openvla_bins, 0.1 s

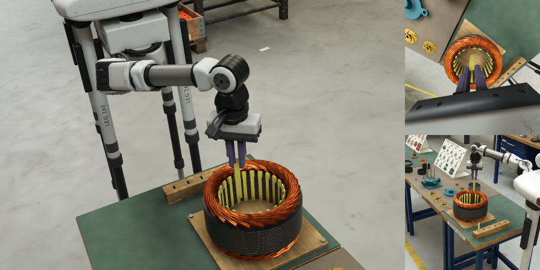R 80 60 1077, 11 83 55, -94 -9 32, 12. Base. Camera 1725, -11 -83 -54

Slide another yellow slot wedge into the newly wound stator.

129 133 127 128 128 128 0 128 128 128
